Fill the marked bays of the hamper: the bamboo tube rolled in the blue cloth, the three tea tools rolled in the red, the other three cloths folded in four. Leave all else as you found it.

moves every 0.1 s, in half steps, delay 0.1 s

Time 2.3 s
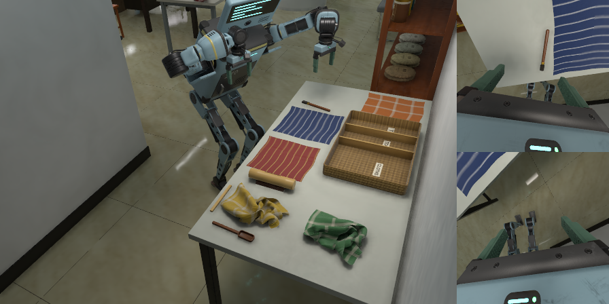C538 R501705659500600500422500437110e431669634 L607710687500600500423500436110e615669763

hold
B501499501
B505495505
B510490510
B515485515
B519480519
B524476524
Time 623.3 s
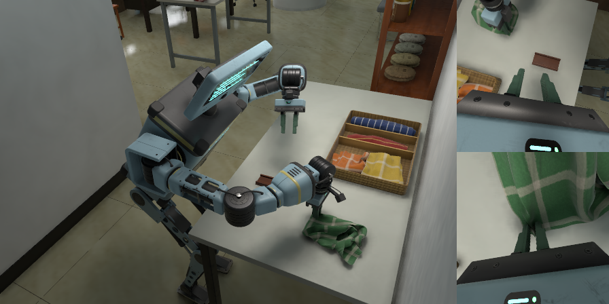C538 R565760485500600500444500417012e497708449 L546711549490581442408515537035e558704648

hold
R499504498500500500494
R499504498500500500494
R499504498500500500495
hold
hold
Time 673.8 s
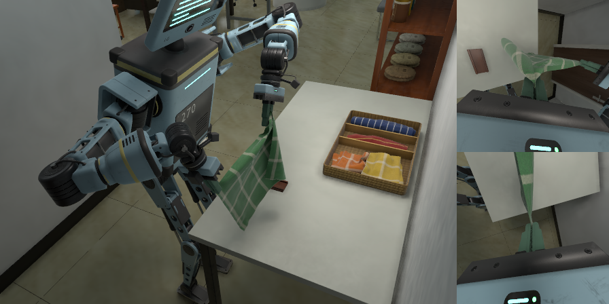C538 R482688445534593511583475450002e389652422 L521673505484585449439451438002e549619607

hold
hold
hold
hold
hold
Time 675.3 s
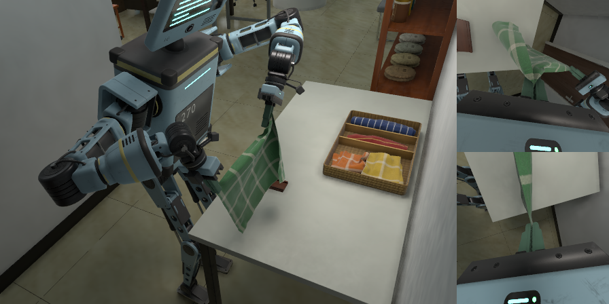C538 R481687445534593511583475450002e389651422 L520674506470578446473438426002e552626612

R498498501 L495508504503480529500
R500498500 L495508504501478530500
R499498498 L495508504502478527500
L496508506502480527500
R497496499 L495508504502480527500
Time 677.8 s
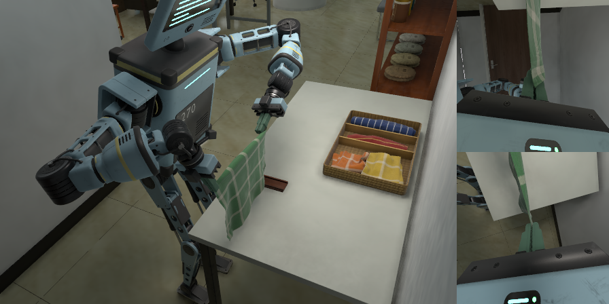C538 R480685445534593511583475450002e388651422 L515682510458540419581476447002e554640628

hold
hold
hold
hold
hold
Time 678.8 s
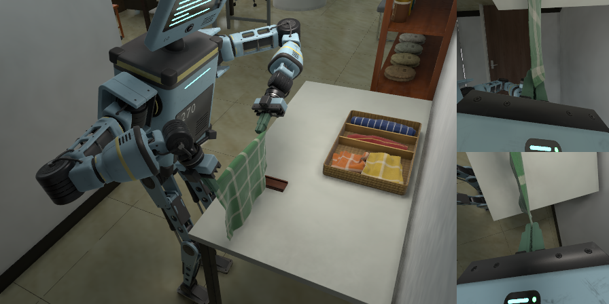C538 R480685445534593511583475450002e388651422 L515682510458540419581476447002e554640628

hold
hold
hold
hold
R503512497 L502514499502500499500
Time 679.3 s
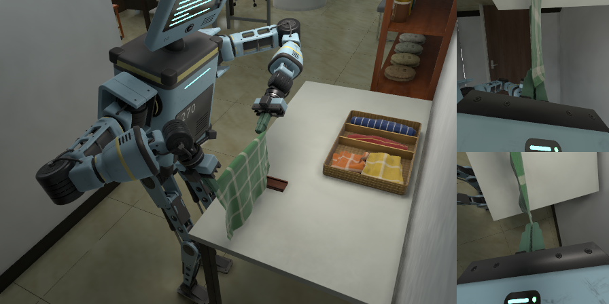C538 R480685445534593511583475450002e388651422 L515682510458540419581476447002e554640628

R507526495501500502500 L506528500
R509534495 L509536501501500497500
R510534494499500503500 L510536503
R510532494 L509536501501500497500
R510534494499498503500 L511538500501500497500
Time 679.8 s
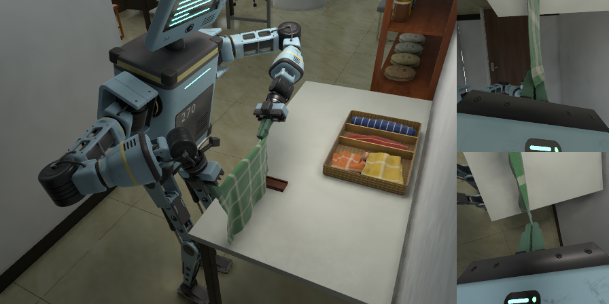C538 R482692444533594511584477450002e390653422 L516689510459542419581475446002e555646627

R513534490 L513538499
R517536489499500503500 L516538496501502497500
R519534488499500503500 L519538495
R523534487499500503500 L523540493501500497500
R527534485499500503500 L526538490
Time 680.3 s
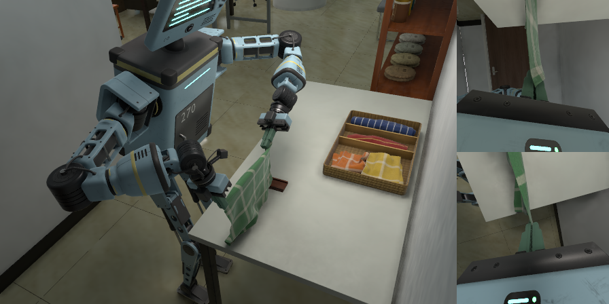C538 R487702441531595511585478451002e395657421 L520699509458543420579474445002e555655626

R528536485499500503500e530514495 L532538488501500497500
R531534481499500503500e535514495 L535538484501500497500
R535532480499500503500e537518496 L538536483501500497500
R537530479e538520498 L540534482501500497500
R539532478499500503500e538520498 L542532481501500497500
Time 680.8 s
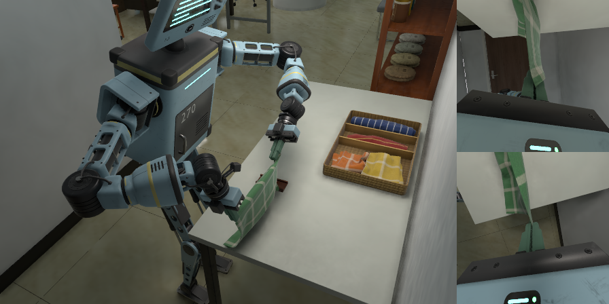C538 R495711437528595511585480451002e404662420 L528709505459544420578473444002e554666622

R539530478 L542532481501500497500
R539528478499500503500 L544530481501500497500
R541524478 L544528481501500497500
R541524478 L544526481501500497500e495516472
R539520478499498503500 L543524479500500496500
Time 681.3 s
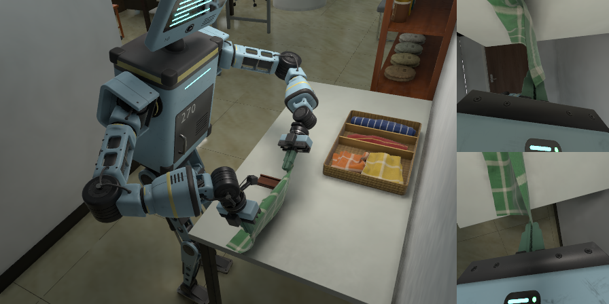C538 R505719432526596511586482452002e415667420 L539718499459546421577472443002e552673616

R540516476 L543520479
R540514476 L544518481
R541510478 L546512480
R539510478 L542512481
R535512480 L538512483
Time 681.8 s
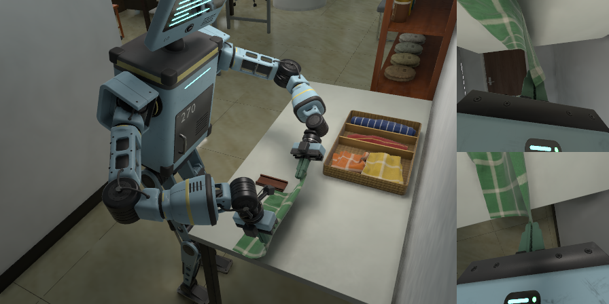C538 R516723426525596511586483452002e427670422 L550723493459546421577470443002e551678607

R526518484 L533518485
R519526488 L526526490
R509530495 L514530497
R497530499 L503530501
R486526503 L490530508
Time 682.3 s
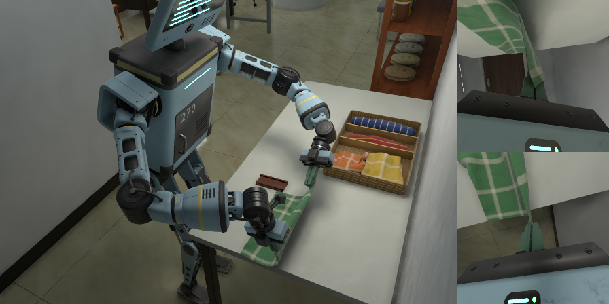C538 R521730424525596511586483452002e431673424 L556729490459546421577470443002e548682602

R481522507 L485524510
R487512505 L490514508
hold
hold
L503500503502500499500
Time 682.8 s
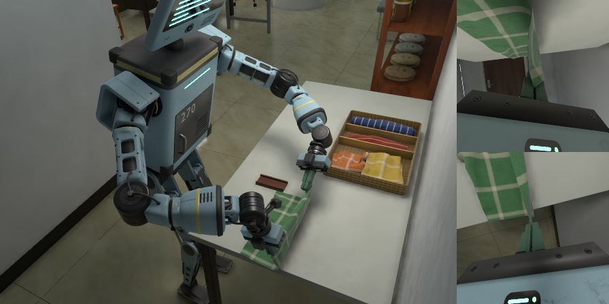C538 R519734425525596511586483452002e429674423 L553733492460546421577470443002e547684603

hold
L503498501
hold
R500490494 L504490499499498498500e507488502
R503480490 L504482494
R504472488 L505478492
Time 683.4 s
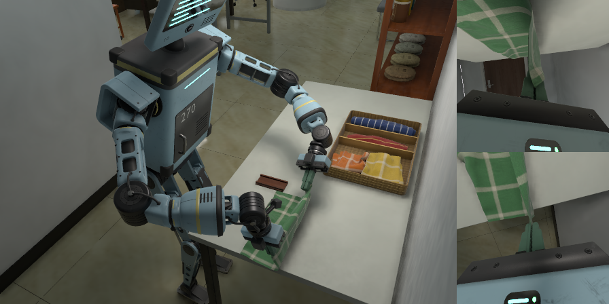C538 R519733424525596511586483452002e429674423 L553732491460547421576470443002e548683603

R503472486 L503478490500496500500
R504470483 L505476490
R508468482 L506474487499496498500
R511468479 L508474482
R510468475 L509474479
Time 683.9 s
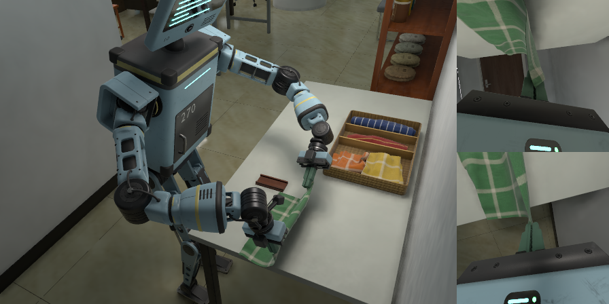C538 R521726421525596511586483452002e431671423 L554727488462547420577469445002e549680601

R513470472e516480498 L510476477499496498500
R516474470 L511480474
R519482471 L514486475
R520488473 L519488478
R520496475 L519496482
